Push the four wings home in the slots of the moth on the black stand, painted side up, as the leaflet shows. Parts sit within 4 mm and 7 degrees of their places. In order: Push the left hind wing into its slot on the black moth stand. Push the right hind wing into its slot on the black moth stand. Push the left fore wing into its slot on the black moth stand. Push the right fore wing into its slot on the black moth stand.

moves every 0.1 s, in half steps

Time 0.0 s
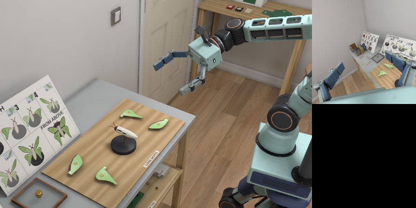C537 R518656487421540453448497585138e652609484

hold
Re503500508
Re509498521
Re511498530
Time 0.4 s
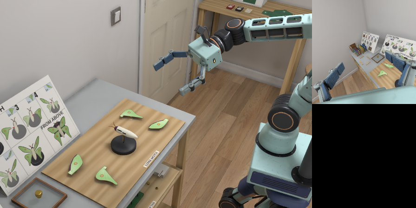C537 R518655487421540453448497585138e652609486

Re513500533
R500500500e513500533
Re511500530
Re508500527
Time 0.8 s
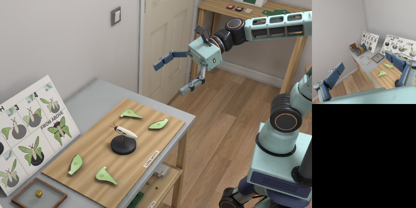C537 R518656487421540453448497585138e655609493

hold
hold
hold
hold
B505504493
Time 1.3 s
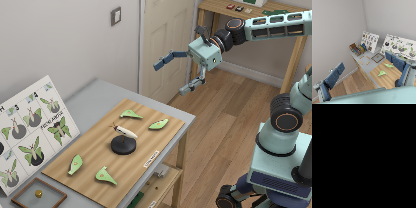C537 R518656487421540453448497585138e656609495

B514512481
B524520469
B530525461
B531526459
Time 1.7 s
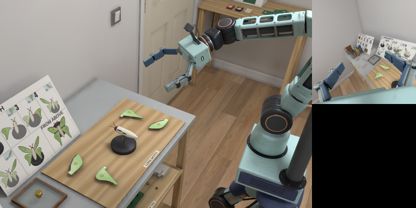C537 R506656493417540460455497589138e644609489

B527523463
B520517472
B510509486
hold
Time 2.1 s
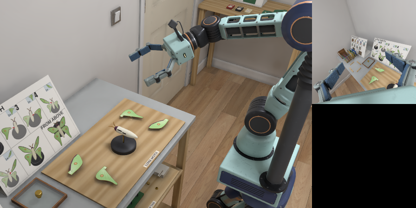C537 R495656500414540467463497593138e632609484

hold
hold
hold
hold
hold
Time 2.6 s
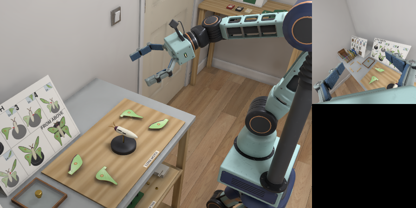C537 R496656500414540467463497593138e632609484

R494516500502498494500
R487536499506496490494
R479556498511494483500
R477572497515492478482
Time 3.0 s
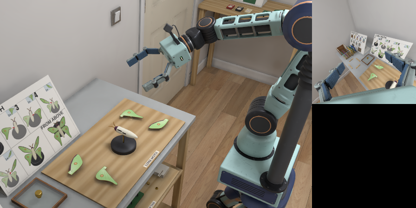C537 R493663500419548467460495592133e627607486

R473592498518488473500e432484535
R471610497522486468500e416484544
R470620494522482466500e398490539
R471626491522478468500
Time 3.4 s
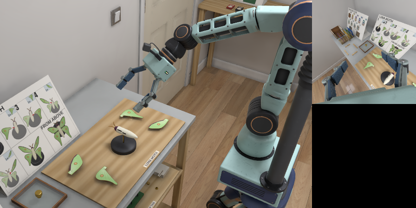C537 R487686499436570467448493585120e608604495

R471628491521478470500
R471626491519478473500
R471628486517476479500
R470626484514476482500
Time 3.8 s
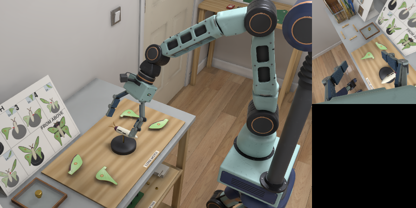C537 R480715497459586469432494573120e581607501

R471624482510478485500
R470624479507480488500
R470620479506482491500
R472616478505484493500
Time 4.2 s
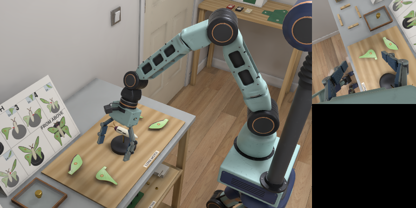C537 R473742492474591469420498561120e556619505

R475596481504488495500
R481576484501490496500
R487550490500494500500
R491530494500498500500
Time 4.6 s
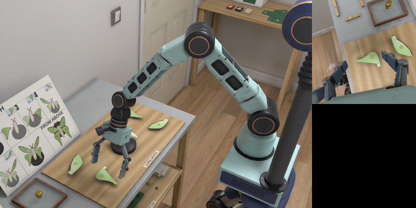C537 R469760489480593468416500554120e542630506

R495516496500498500500
R497508497
hold
hold
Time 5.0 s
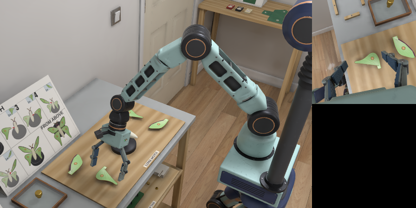C537 R468763488481593468415500553120e540632506

hold
hold
R500518504
R501536509
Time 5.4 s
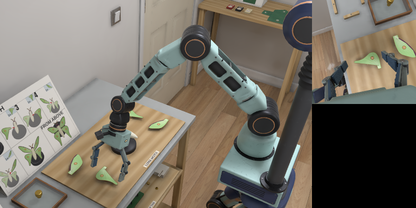C537 R468764489480593468415500553120e540633506

R500544511
R500542506
R499530502
R500516500
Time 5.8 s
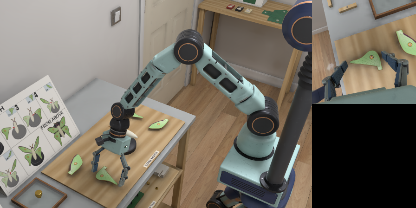C537 R468773490481593468415501553120e535638509

R500506500
hold
R500500500
R500500500502500501471
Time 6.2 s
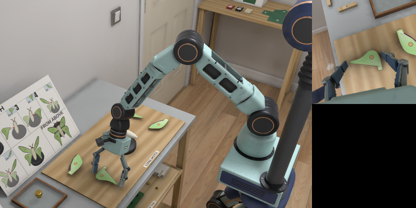C537 R468773490480593468415500553120e535639509

hold
hold
hold
hold
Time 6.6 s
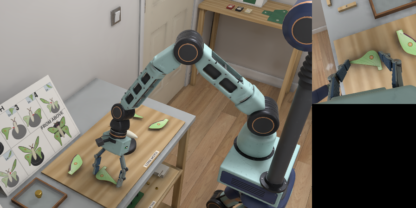C537 R468773490480593469415500553104e535638509

hold
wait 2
R502486501
R503468503498500499500
R507448514495500502500
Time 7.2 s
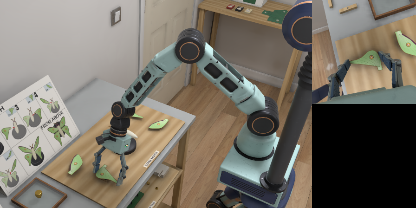C537 R469770490480593468415500553103e537636509

R510438523489500506500
R516434535480500511500
R523434544473500513500
R528440552471500514500
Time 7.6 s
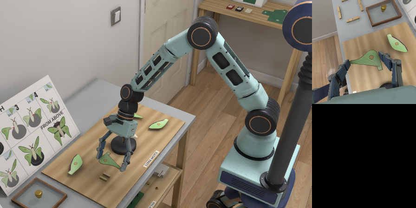C537 R472756497473586457415500553103e548629520

R531448558472500515500
R534460561472500515500
R535472564475500514500
R531490558484500508500
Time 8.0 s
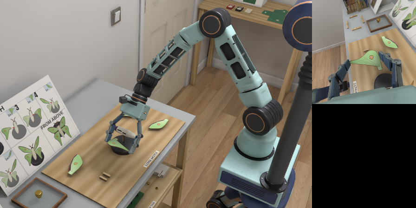C537 R480747511464573442416500554103e559628536

R526504547490498503500
R519508533
R511508522499500502500
R506506511
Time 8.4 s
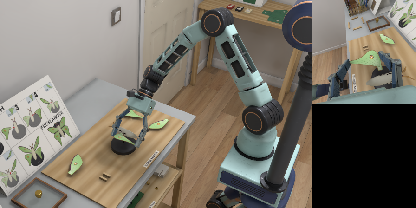C537 R484748518463569439415501553103e562630542

R502504505
R499502502501500498500
hold
hold
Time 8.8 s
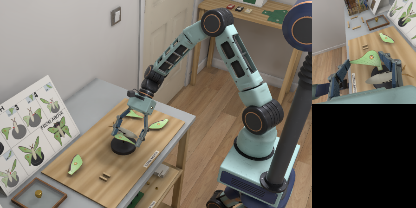C537 R485748519463570439415501553103e561630542

hold
hold
R502502501
R503504503
R504506506
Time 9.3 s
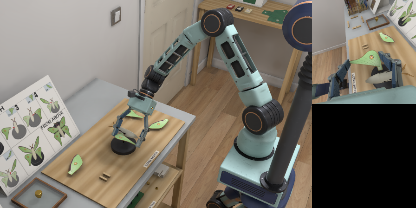C537 R485749519463570439415501553103e561631542

R505504509
R505504509
R504504506
R504504506
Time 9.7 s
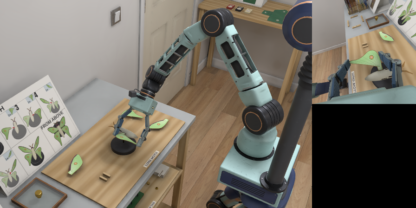C537 R486749521463570439415501553103e562631543

R505504509
R504506510
R505504509
R504504506
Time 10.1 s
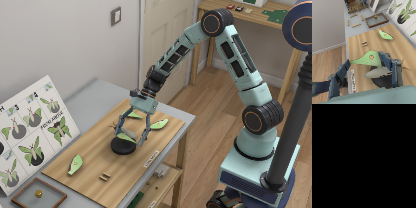C537 R487750523463570439415501553103e562632544

R504502506
R502502505
R500500500500500500500
hold
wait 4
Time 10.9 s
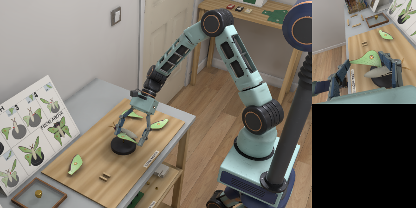C537 R487751523463570439415501553103e562632545

R500500500500500500515
hold
hold
hold
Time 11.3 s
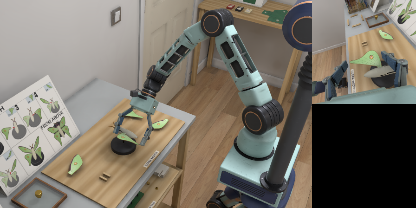C537 R487751523463570439415501553119e562632545

hold
hold
R506490513
R508480527
R508472549503500497500
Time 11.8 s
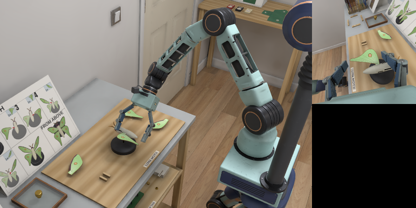C537 R488748526463570439415501553119e563631544

R506472565506500496500
R504478581509498495500
R504488592511496494500
R500500595514496493500
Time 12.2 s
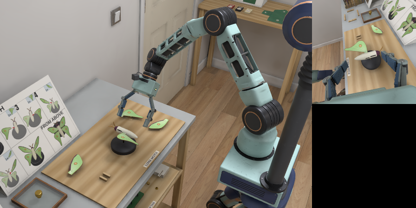C537 R490743543466575443414501551119e564631545

R499508594516498492500
R499516594519498490500
R496522595519498490500
R495532593518498492500
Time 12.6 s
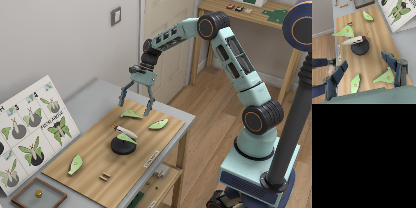C537 R490746564473584452413501550119e560637548

R496538589518496492500
R496546585516496492500
R496552580516498493500
R497556566512500496500
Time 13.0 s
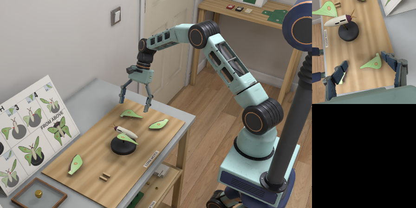C537 R489758585481591463412501547119e553648553

R498550549510500497500
R500540528
R499528513
R500514504
